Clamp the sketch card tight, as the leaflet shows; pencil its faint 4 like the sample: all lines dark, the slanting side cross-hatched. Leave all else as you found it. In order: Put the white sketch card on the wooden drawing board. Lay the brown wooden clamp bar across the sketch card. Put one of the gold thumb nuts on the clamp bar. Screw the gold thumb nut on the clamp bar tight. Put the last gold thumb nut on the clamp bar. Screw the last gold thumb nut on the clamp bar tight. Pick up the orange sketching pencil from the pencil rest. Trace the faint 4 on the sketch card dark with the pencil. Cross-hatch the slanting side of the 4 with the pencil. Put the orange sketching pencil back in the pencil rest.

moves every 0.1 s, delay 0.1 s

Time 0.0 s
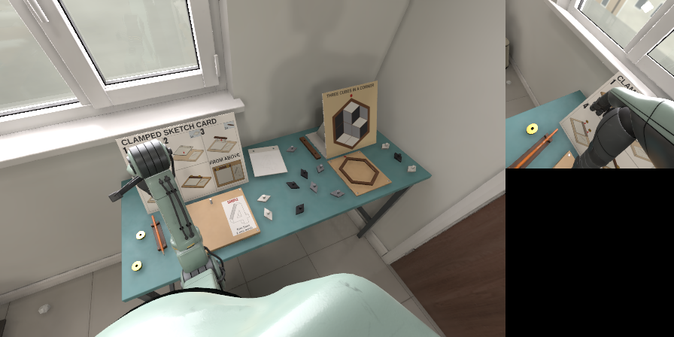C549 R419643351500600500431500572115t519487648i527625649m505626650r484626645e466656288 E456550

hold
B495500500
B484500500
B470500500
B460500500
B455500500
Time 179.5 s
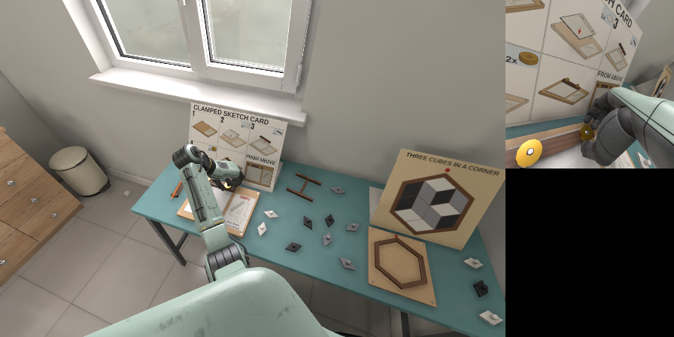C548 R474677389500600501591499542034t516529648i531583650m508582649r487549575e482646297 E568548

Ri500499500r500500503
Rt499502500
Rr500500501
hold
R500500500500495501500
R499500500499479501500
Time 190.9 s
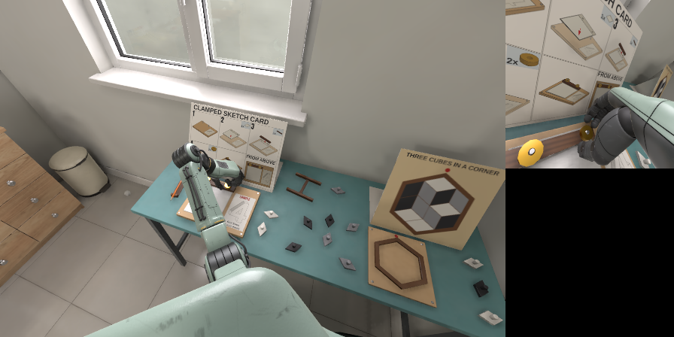C548 R474677389500600500591500541038t519527648i530584650m508585650r487548579e482646297 E568548

R500487500500493500500
R500479500500488500500
R500474500500485500500
R501482499500490500500
hold
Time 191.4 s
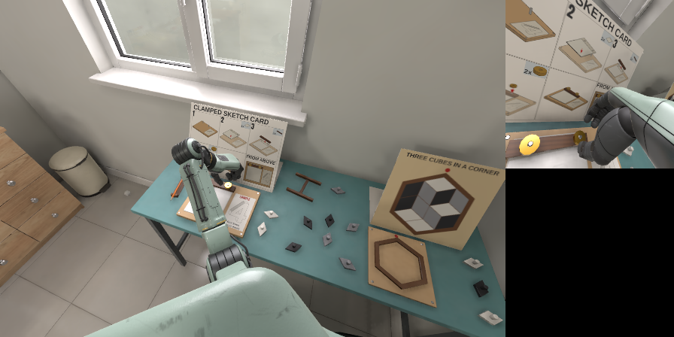C548 R473667389500600501582500558038t519527648i530584650m508585650r487548579e483647297 E568548

hold
hold
hold
Rt500496501i499506502m500495497
Rt500484502i497519503m499480484
Rt500471501i495530501m499469462
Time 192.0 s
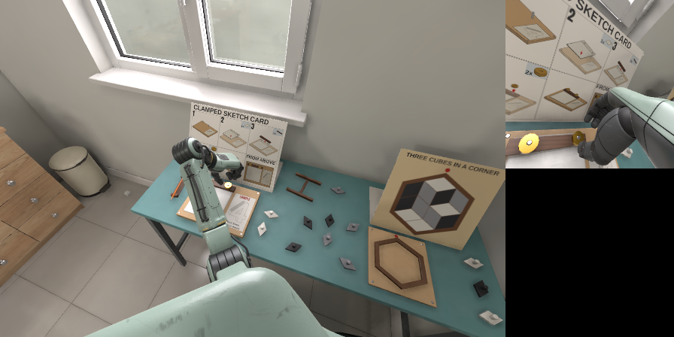C548 R474667389500600500581500558039t519527649i530586650m508584649r487548579e483647296 E568548

Rt501468499i494531497m500477456
Rt501476497i493521496m501490465
Rt500487497i494510497m501498478
hold
Rm500499494
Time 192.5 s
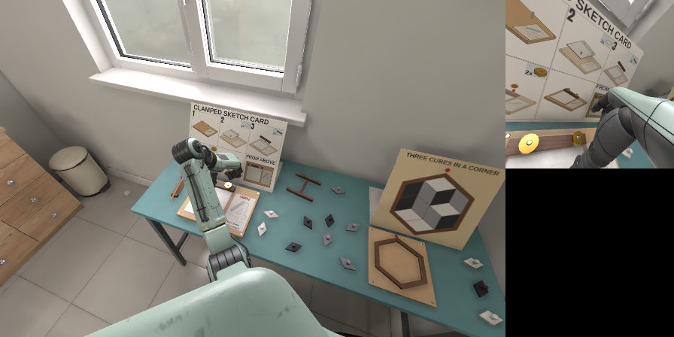C548 R474667389500600500581500558081t520489648i521625649m508553596r487548579e483647296 E568548

R498500500500497500500t500506501i500498500m500500498
R487501498501485502500t501510501i500495501
R476502496502471505500t501512501i500493501
R472503494503464505500t500511500i500491501
R471503494504463504500t500510500i500490501
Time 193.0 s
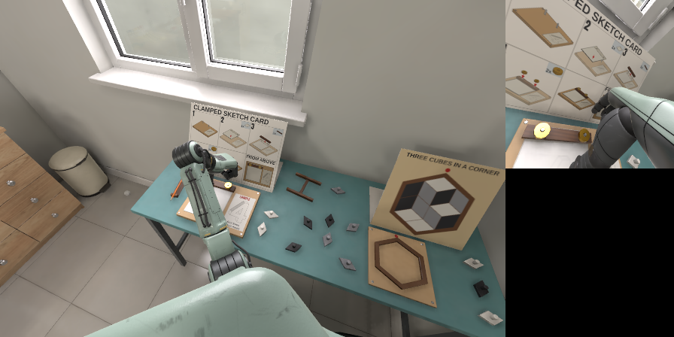C548 R468667388496600501566502575070t520497649i520620649m508553590r487548579e485650292 E568548

R470503495504463503500t500510500i500490500
R470502495503463501500t500510496i500490500
R470503495503463500500t500511489i499489496
R470503495503463499500t501511483i500489490
R469503495502463499500t501506487i501490485
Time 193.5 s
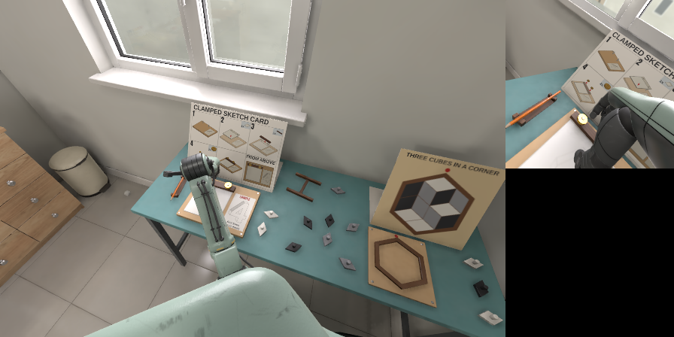C548 R451669385493600502501498600044t520515644i520602649m508553590r487548579e489656285 E568548

R468502495501462499500t502506491i503492485
R468503495500462499500t501507496i502492491
R468503496499463499500t501510497i502491496
R467503496498463500500t500509499i501490499
R466502496496464501500t500505500i501490500
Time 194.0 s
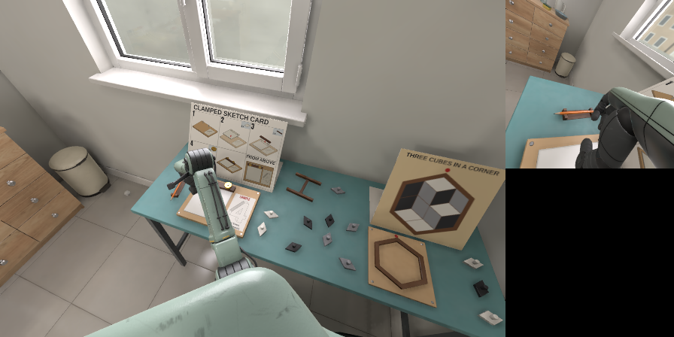C548 R434671383497600499435498576023t522527629i522586631m508553590r487548579e488652292 E568548

R469503496494469502500t500503500i500495500
R473503497493474503500t500505500i500496500
R477504497494478503500t501500499i501495498m500500499r500500499
R485506498496486503500t500497500i500498500m501500500r500500501
R493508499498494502500t500499500m500500501
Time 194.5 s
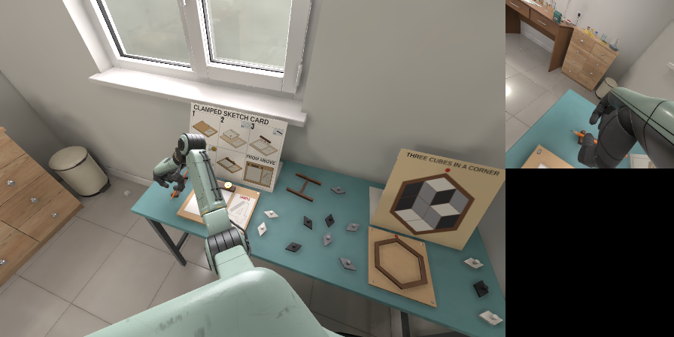C548 R418673380498599488404501529010t522536629i524576630m508553589r487548579e481638306 E568548

R499505500t500501500i500500501m500500501r500500501
R500501500t500508497i501493497m500500498r500500498
Rt500501500i500501500m500500499r500500499
Rt500501500i500500499
Rt500499501i499504501m500500501r500500501
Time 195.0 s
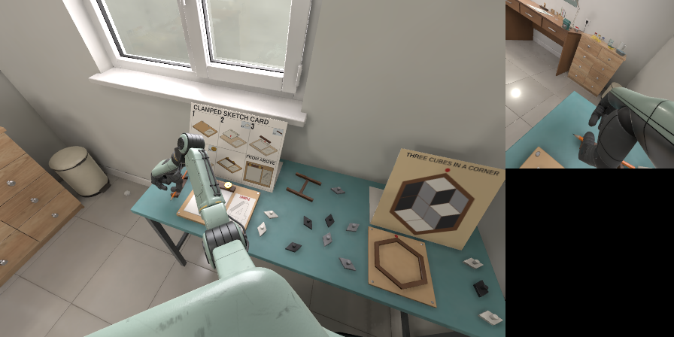C548 R416675380497599486403500524005t522538627i524572629m508552588r487548579e481636308 E568548

hold
Rt500500501
hold
R500502500
R500511499500499500500
R500518499500498500500
R500518500
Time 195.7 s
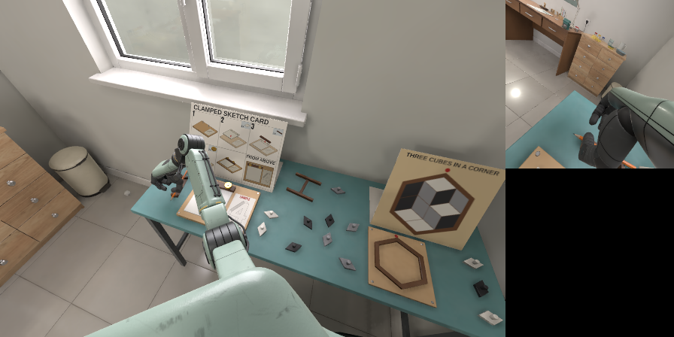C548 R416677380497599486403500524008t522537629i524576630m508552589r487548580e481636308 E568548

R500515500
R501514499
R501512500
R500509500
R500505500
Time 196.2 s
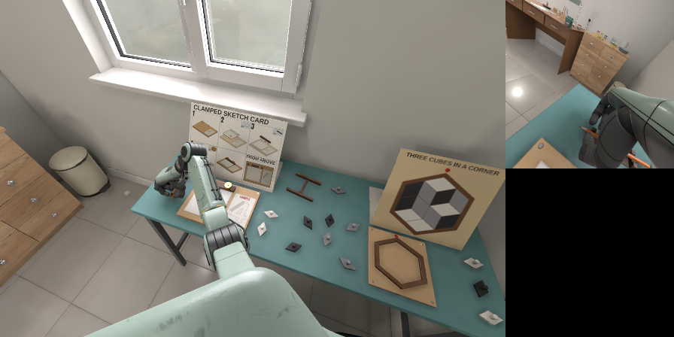C548 R416686380497599486403500522008t522537629i524576630m508552589r487548580e481637307 E568548

hold
hold
hold
Rt500504500i500497501
Rt500505500i501496501
Ri501495500
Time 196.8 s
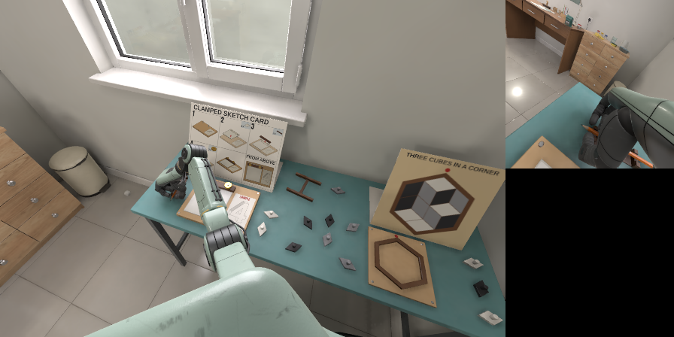C548 R416687380497599486403500522007t522537629i524575630m508552589r487548580e481638307 E568548

Rt500503500i501494500
Ri500495500
Rt500503500i500495500
Rt500504500i501495500
Rt500504500i501495500
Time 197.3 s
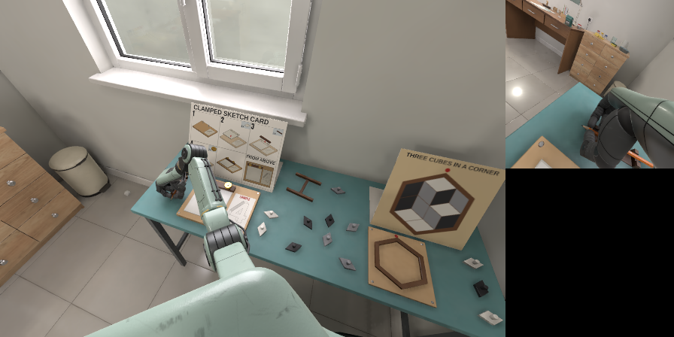C548 R416687380497599486403500522000t522543629i525567631m508552589r487548580e481638307 E568548

Rt500500499i500499499
Rt500502498i500498498m500500498r500500498
Ri500498497m500499496r500500496
Rt501504498i501496498
Rm500500496r500500496
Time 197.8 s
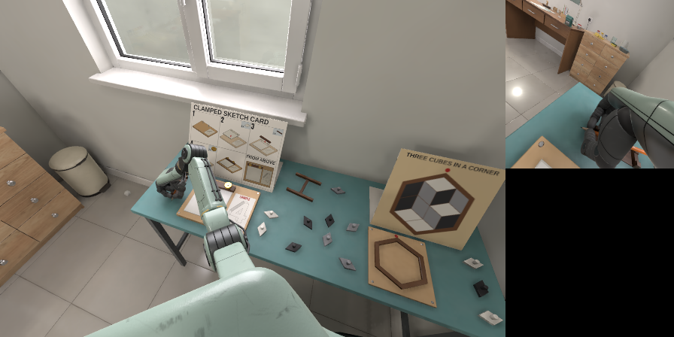C548 R416687380497599486403500522000t522545628i525565631m508552587r487548578e481638307 E568548

Rt500503499i500497499m500500496r500500497
Rt500502499i500498499m500500496r500500497
Rm500501497r500501498
Rm500501499
hold
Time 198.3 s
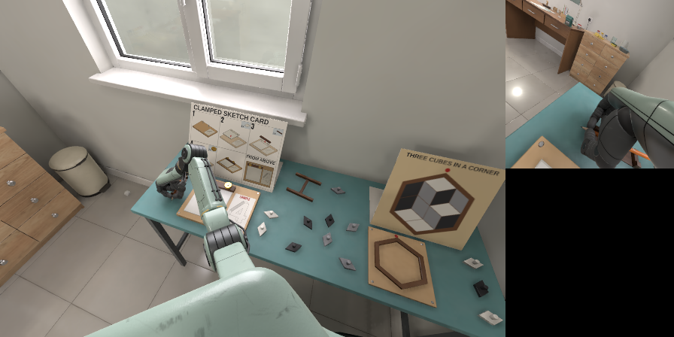C548 R416687380497599486403500522000t523545628i525564631m508553581r487549572e481638307 E568548

hold
R500499500t500504498i501496497m500500501r500500501
R500497500t501507497i502493496m500500499r500501499
R500494500t501508496i502492495m500501497r500501498
R500492500m500500496r500501497
R500489500m500500497r499501497
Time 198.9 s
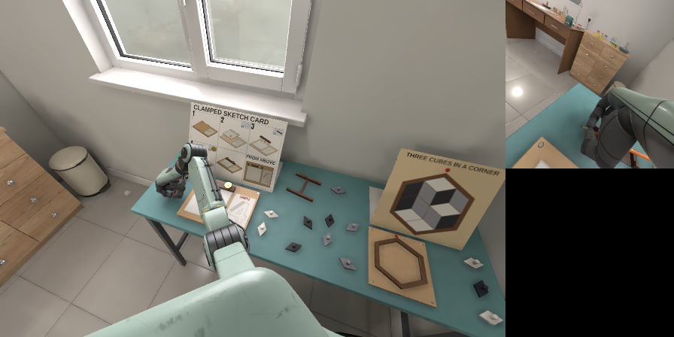C548 R416686380497599486403500522000t523545628i526564631m508553580r487550571e481637307 E568548

R500486500m500500498
R500489500m500501498r500501498
R500495500
R500499499500499500500
hold
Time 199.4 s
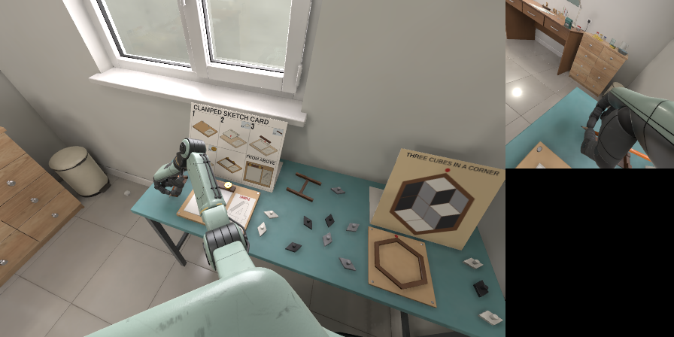C548 R416681380497599486403500523000t523545628i526564631m508554576r486552568e481637307 E568548

hold
R505494500503502499500
R512486499508504496500
R518485497513505494500t501509496i501491495
R523492496517506492500t501511495i501489494
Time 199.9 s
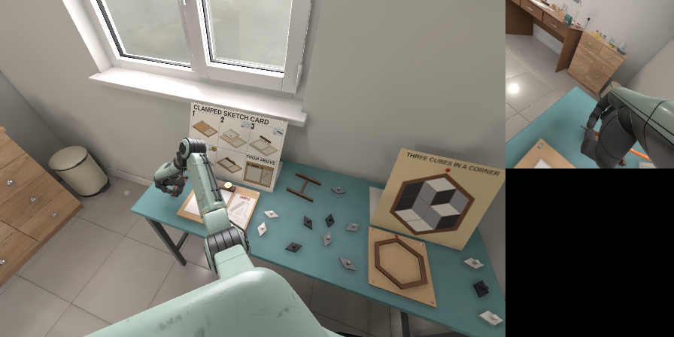C548 R419678380499600492403501525000t523545628i526564631m508554576r487552568e482640304 E568548

R526500495518507491500t502513494i502487492
R529503495521508491500t502515492i503485490
R533503495524508490500t503517491i504483489
R536503495527509489500t503518490i504482488
R537504495528509489500
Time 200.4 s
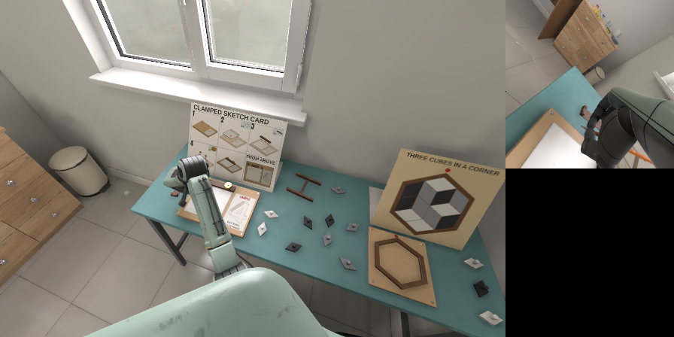C548 R435676379516595528408504539000t523546628i525564631m508554576r487552568e488656285 E568548

R532506495524508491500
R518507497515504495500
R507507499507501497500
Rt503516491i504483488
Rt502512493i503487491m500500499r500500499
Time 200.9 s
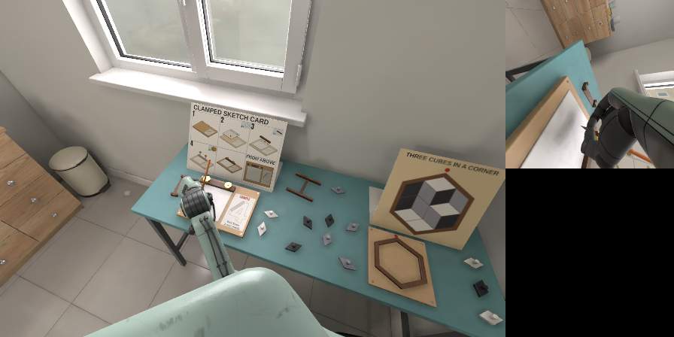C548 R448678379531577556413499550000t523546629i525564631m508554576r487552568e495665265 E568548

Rt501507496i502491494r500501499
R500500500
hold
Rr500499500
hold
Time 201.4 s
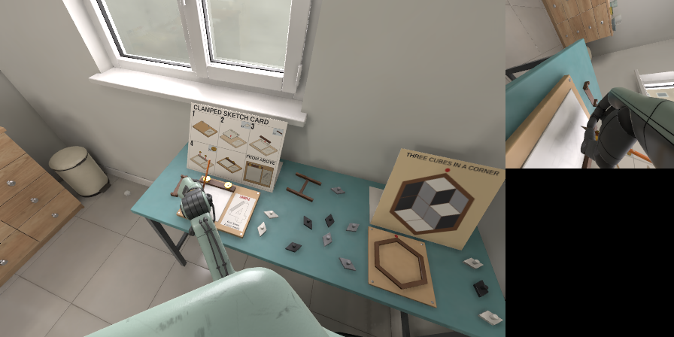C548 R449679379532576556413500550000t523545628i525564631m508554575r487553567e495665265 E568548

hold
R500504500
R501509500500501500500
R504507502
R507502505
R509500507
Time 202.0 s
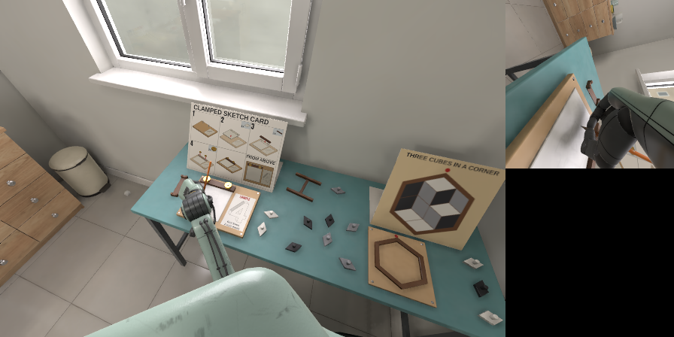C548 R449681379533576556414500551000t523545628i525564631m508554575r487552567e496665264 E568548

R509500507
R509501507
R509501507
R509501507
R509501507
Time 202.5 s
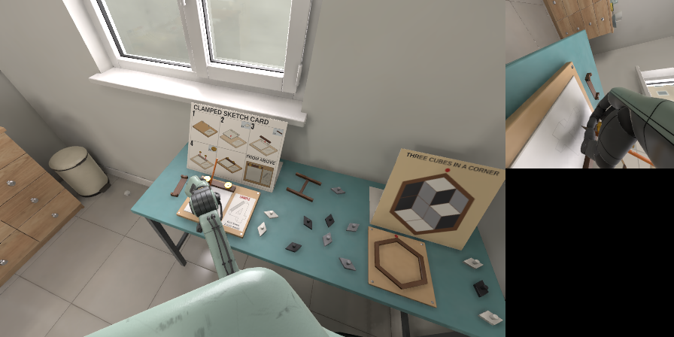C548 R454681383532577556414500551000t523545628i525564631m508554575r487552567e497665266 E568548

R509501507
R509501507
R509501507
R508501507t501509496i502490493m500500501r500500501
R505501504t502511495i503488492
